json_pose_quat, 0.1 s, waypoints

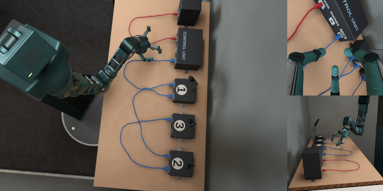R 273 413 138, 60 24 -77, 68 -66 32, 49, tips 0 -33 152, 28 16 152, -28 16 152. Base. Camera 483 -72 1487, -10 18 -98, 87 49 0
{"arm": {"position": [0.273, 0.413, 0.138], "rotation": [0.025, 0.845, 0.411, 0.341], "gripper": 0.049, "thumb": [0.000, -0.033, 0.152], "index": [0.028, 0.016, 0.152], "middle": [-0.028, 0.016, 0.152]}, "base": [0.000, 0.000, 0.000]}

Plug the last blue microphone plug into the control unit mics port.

{"done": true}
